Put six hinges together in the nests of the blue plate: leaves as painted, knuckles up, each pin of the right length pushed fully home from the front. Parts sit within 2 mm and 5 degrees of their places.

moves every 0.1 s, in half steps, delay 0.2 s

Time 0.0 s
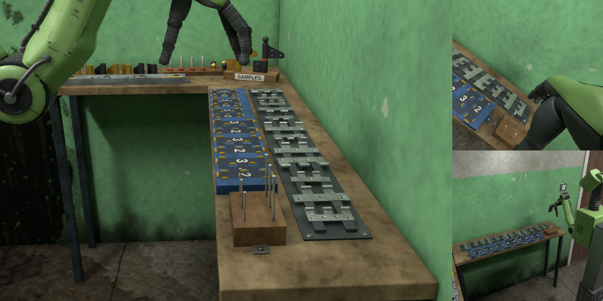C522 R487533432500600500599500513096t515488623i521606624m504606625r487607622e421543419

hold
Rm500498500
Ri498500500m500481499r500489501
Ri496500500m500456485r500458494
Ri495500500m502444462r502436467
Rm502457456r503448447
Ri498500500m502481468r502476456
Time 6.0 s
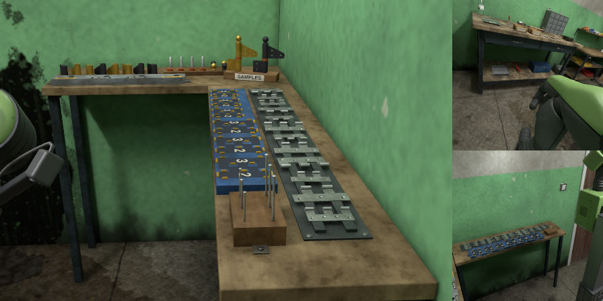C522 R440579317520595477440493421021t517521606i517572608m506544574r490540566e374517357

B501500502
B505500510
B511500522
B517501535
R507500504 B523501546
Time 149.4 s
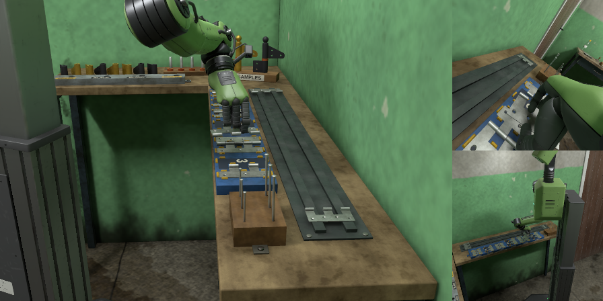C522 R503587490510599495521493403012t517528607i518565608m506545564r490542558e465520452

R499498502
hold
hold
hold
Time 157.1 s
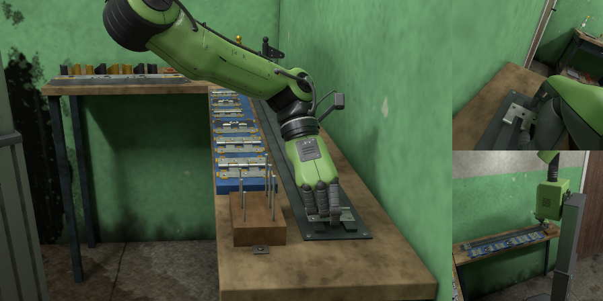C522 R539599424523597501503500400030t516516607i516578608m506544574r490541566e465517430

hold
hold
Rt501505500i501496500
R500500500
Ri501495500
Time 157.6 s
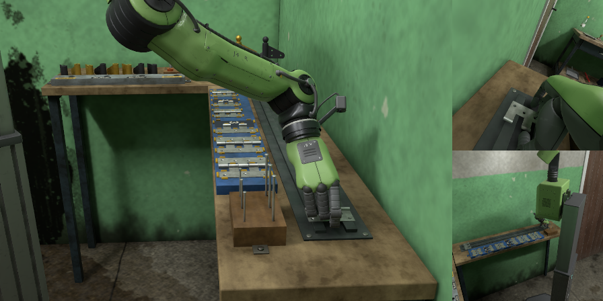C522 R539600424521598501503500400029t516516607i516577608m506544574r490541566e466517430

Rt500503500i500495500
Ri500495500
Rt500502500i500497500
Rt500500499i500498499
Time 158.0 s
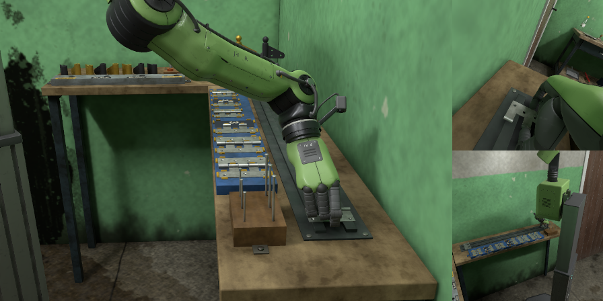C522 R539600424521598501503500400022t517521607i517572608m506544574r490541566e466517430

Rt500502498i501497498m500500497r500500497
hold
Rt500504499i500495499m500500497r500500497
Ri500495499m500500497r500500497
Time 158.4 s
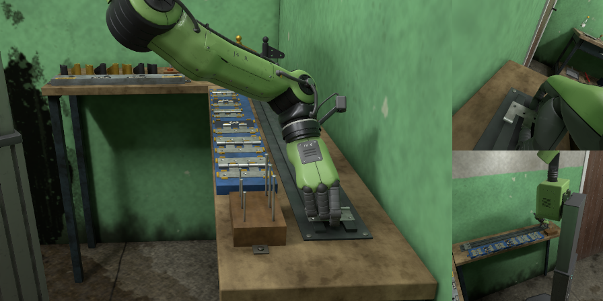C522 R539600424521598501503500400021t517521606i517571607m506544572r490541564e466517430

Rm500500497
Rm500500497r500500497
R500498500501500498500
R500494500500500496500m500500497r500501497
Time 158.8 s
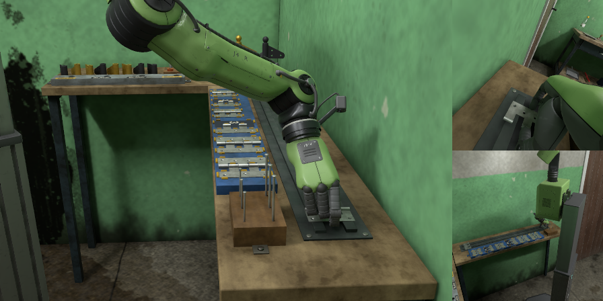C522 R539600424521598501503500400021t517522606i517571608m507544568r490541561e466517430

R498486499500500496500
R498478499499500493500
R499474506501492489500t500502500i501496499r500501500
R500470518503480490500t500501500m500500501r500500501
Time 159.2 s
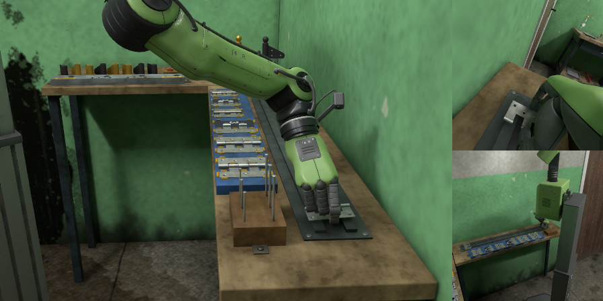C522 R539597424525597501503500400021t517522607i517571608m507544565r490542558e464516427

R494470533505460494500t500501499m500500502r500500502
R490472549505436498500i500497499
R482474556504422500500
R476474555502418501500
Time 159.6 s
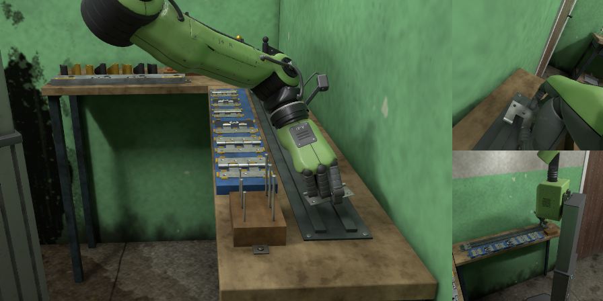C522 R538590431528595512532502405021t517521607i517571608m507544567r490542559e458512417

R469476551500418500500t500502499
R460476547500418500500i501496498
R448478543500420500500t500503499i501495498m500500499
R438480537501420503500r500500499
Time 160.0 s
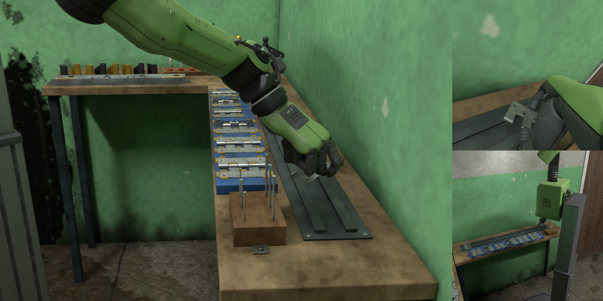C522 R531585443515595526581503442021t517521607i517571608m507544567r490542560e454501404

R423484530503418504500m500501498
R409488523503418506500r500501498
R401492509504422509500
R393498489505426512500
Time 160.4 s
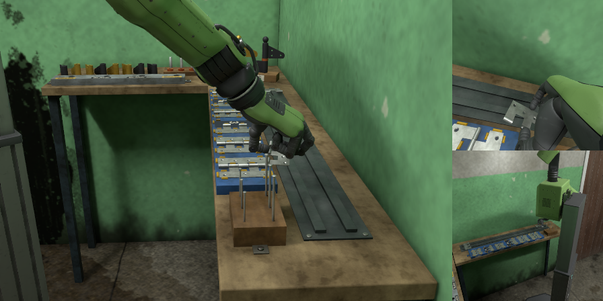C522 R514581451495595530600506500021t517521607i517571608m507545565r490542558e455486395

R397504473506436510500
R409508459505450507500
R428508456504464505500
R451508461502478501500
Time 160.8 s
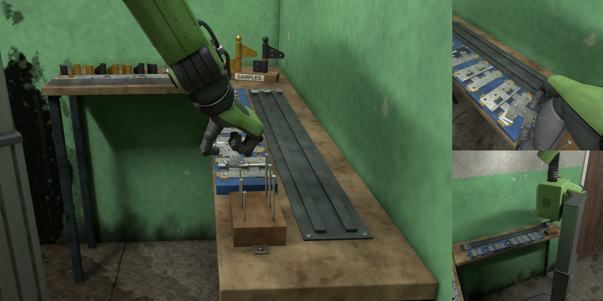C522 R491582446475593526588511547021t517521607i517571608m507545565r490543558e456475390

R472506472500488500500t500502499i500496499
R487502486t500501499i500497499m500499501r500499501
Rm500499502r500499502
hold
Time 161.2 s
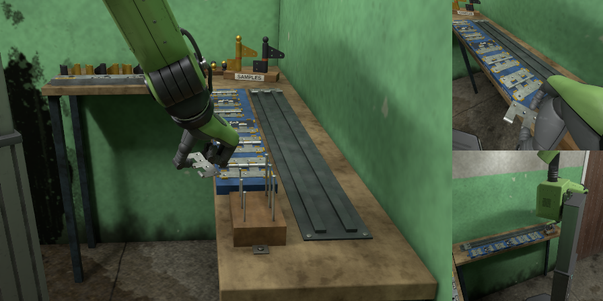C522 R484583440472593524582510557021t517521607i517571608m507545565r490542558e454473389

Rm500500502
R500500500500500500500 B501500502
B502500508
B504500516
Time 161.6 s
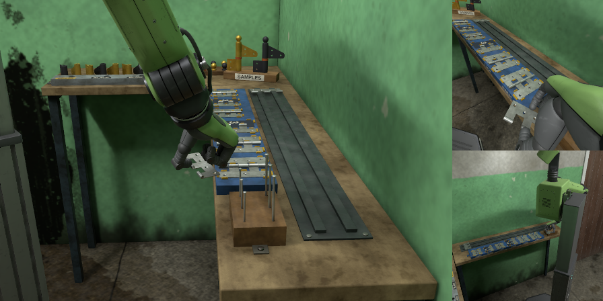C522 R484583440472593524582511557021t517521607i517571608m507544568r490542559e454473389

B506500526
R503498504 B509500534
B511500542
B513501549
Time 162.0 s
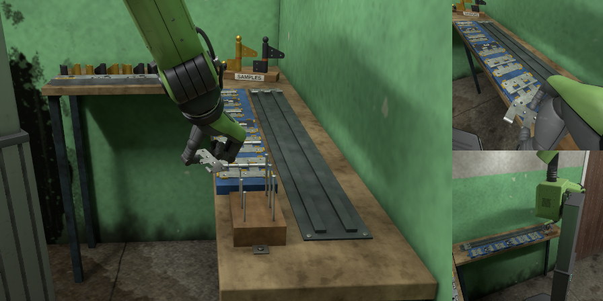C522 R489583448470593522578511562021t517521607i517571608m507544568r490542559e463473396

B514501557
B516501562
B518501566
B519501571
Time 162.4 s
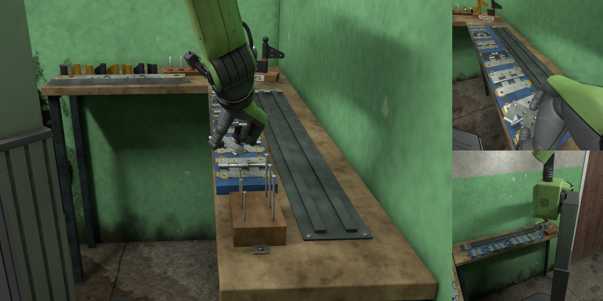C522 R499583470467593516566511574021t517521607i517571608m507544568r490542559e482473413

R500500504 B520501576
B520502580
B521502582
B521502581
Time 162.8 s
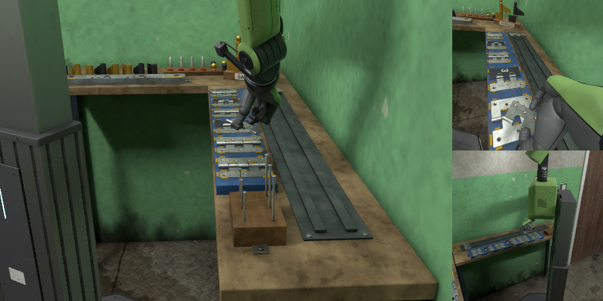C522 R507583501464593508548511587021t517521607i517571608m507544568r490542559e503473442

B521502580
B521502581
B521502579
B520502576
